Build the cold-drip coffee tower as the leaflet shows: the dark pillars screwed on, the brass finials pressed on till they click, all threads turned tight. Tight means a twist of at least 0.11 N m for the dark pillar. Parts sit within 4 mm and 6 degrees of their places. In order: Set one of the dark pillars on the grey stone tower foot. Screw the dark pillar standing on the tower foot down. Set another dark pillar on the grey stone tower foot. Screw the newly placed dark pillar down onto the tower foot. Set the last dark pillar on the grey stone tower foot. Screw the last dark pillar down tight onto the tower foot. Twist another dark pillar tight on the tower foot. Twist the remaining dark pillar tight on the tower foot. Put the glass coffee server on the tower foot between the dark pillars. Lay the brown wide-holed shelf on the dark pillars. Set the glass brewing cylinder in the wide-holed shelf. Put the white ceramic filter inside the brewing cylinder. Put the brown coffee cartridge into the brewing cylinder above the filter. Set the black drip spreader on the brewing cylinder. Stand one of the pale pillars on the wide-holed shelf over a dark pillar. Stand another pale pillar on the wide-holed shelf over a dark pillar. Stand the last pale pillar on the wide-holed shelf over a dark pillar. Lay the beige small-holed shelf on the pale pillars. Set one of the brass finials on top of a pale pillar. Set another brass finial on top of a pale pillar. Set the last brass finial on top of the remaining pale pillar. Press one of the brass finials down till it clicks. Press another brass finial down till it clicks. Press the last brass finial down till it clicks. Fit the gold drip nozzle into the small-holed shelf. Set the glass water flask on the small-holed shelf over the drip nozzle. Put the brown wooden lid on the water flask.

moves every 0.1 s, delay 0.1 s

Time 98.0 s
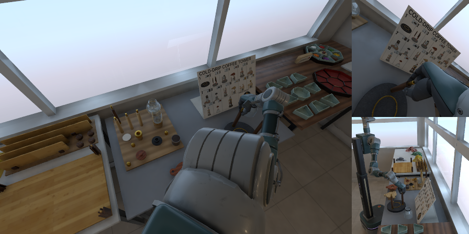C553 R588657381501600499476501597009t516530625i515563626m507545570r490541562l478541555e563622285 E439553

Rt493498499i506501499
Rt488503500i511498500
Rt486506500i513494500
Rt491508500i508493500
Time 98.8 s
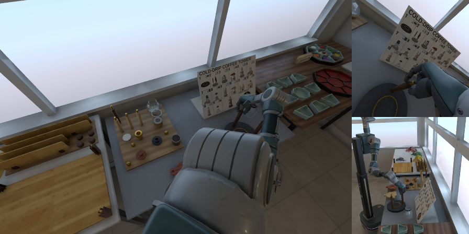C553 R588657381501600499476501597000t504537624i528557625m507545570r490541562l478541555e563622285 E439553

Ri494489495
Rt512509498
Rt512510497i494488495
Rt512512495i494487494
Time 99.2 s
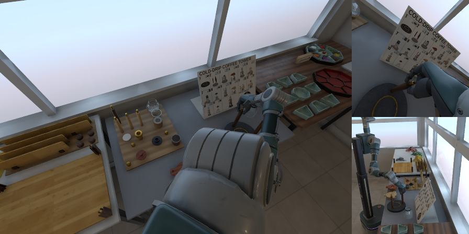C553 R588657381501600499476501597001t507536625i525558626m507545570r490541562l478541555e563622285 E439553

Rt512513495
Ri496485494
Rt509516494
hold
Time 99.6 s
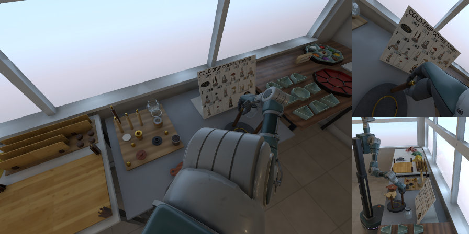C553 R588657381501600499476501597006t513532625i518561626m507545570r490541562l478541555e563622285 E439553

Rt502499500i498501500
Rt502495500i499504500
Rt500495500i499504500
Rt496497500i503502500
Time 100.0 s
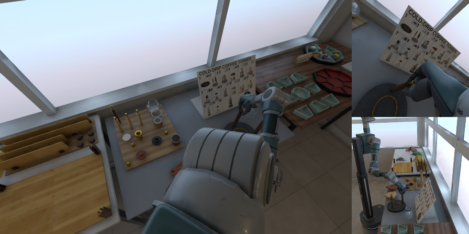C553 R588657381501600499476501597009t516530625i515563626m507545570r490541562l478541555e563622284 E439553

Rt489501500i509499500
Rt486505500i513496500
Rt488507499i511494499
Rt496509500i504492499
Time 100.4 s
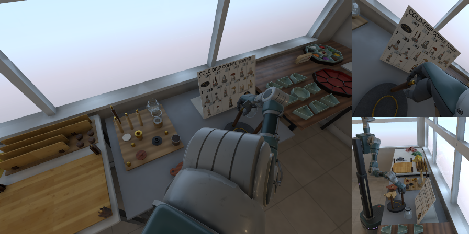C553 R588657381501600499476502597010t507529625i524563626m507545570r490541562l478541555e563622285 E439553

Rt506512499i497488497
Rt512514498i493485495
Rt513509499i493488496
hold
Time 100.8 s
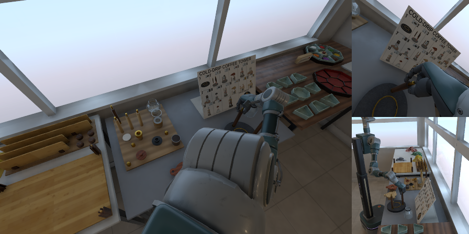C553 R588657381501600499476501597000t504538625i527557625m507545570r490541562l478541555e563622285 E439553

Rt512508498
Rt512510497i496487495
Rt512511496i495487494
R499500499t512512495i495486494
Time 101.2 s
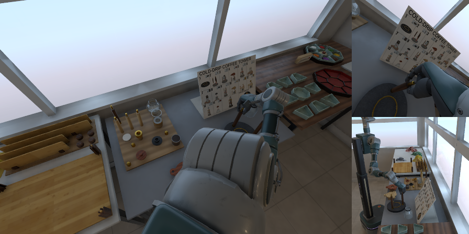C553 R588657381501600499476501597002t507535625i524559626m507545570r490541562l478541555e563622285 E439553

Rt511514495i495486494
Rt510515494
Rt508516494
Rt502500500i499500500
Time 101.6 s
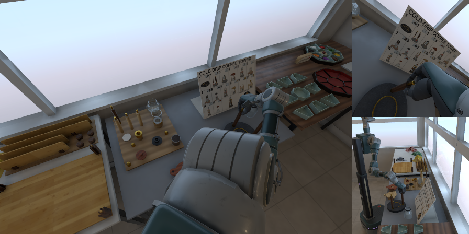C553 R588657381501600499476501597006t514532625i516561626m507545570r490541562l478541555e563622285 E439553

Rt500497500i499503500
Rt500495500i499505500
Rt498496499i502503499
Rt492499500i507501500
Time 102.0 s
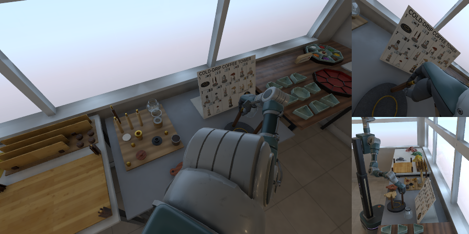C553 R588657381501600499476501597011t516528625i515564626m507545570r490541562l478541555e563622285 E439553

Rt487503500i512497500
Rt486507500i512494500
Rt493508500i507492500
Rt502511499i499490498
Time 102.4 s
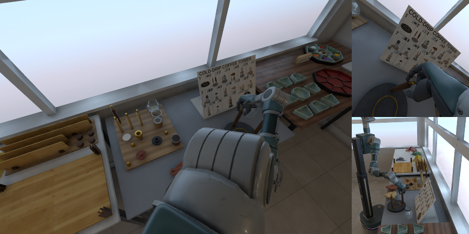C553 R588657381501600499476502597009t504530625i526562626m507545570r490541562l478541555e563622285 E439553

Rt510514498i494486496
Rt512514497i493485494
Rt512508499i494488496
hold
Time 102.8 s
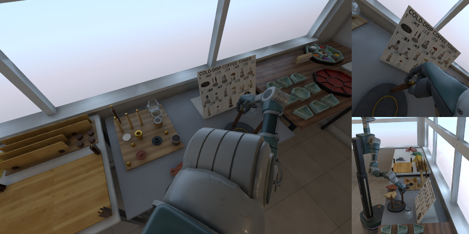C553 R588657381501600499476501597000t504538624i527557625m507545570r490541562l478541555e563622285 E439553

Rt512508498i494488495
Rt512510496
Rt512512496i495486494
Rt511513495i495486494
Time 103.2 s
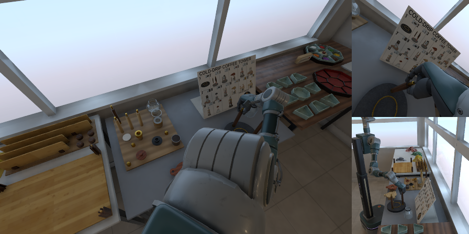C553 R588657382501600499476501597003t508534625i523559626m507545570r490541562l478541555e563622285 E439553

Rt511515495
hold
hold
Rt502498500i499502500
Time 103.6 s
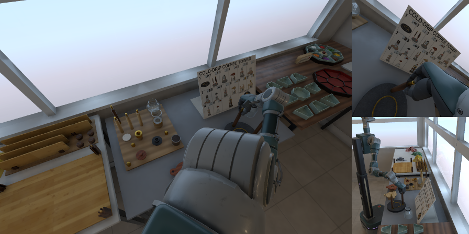C553 R588657381501600499476501597006t515532625i516561626m507545570r490541562l478541555e563622285 E439553

Rt501495500i499505500
Rt499495499
Rt494497499i504502499
Rt488501500i510498500
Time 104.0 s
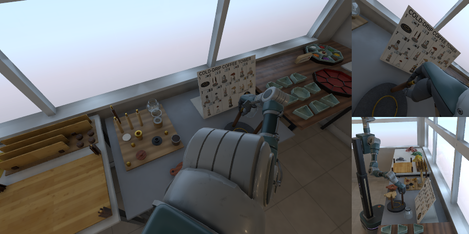C553 R588657381501600499476501597011t516528625i515565626m507545570r490541562l478541555e563622285 E439553

Rt486505500i513494500
Rt490508500i510493500
Rt498510500i502491499
Rt507513499i495488497
